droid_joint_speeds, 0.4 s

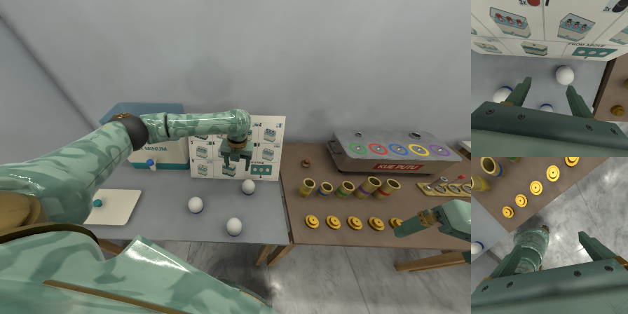R joints 94 72 -88 124 -126 110 -163, 385 -318 270, 0 0 -100, 0 -100 0, 110. L joints 74 37 -81 92 104 -103 98, 500 186 149, 1 0 -100, 20 -98 1, 69. Torso joints 344. Base. Head 24 48. Camera 136 32 639, 61 27 -74, 41 -91 0

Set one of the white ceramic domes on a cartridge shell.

[0.00, 0.00, 0.00, 0.00, 0.00, 0.00, 0.00, 0.00, -0.19, -0.40, -0.07, -0.35, -0.32, 0.22, -0.01, 0.37, 0.000, 0.000, 0.000, 0.000, 0.00, 0.00]
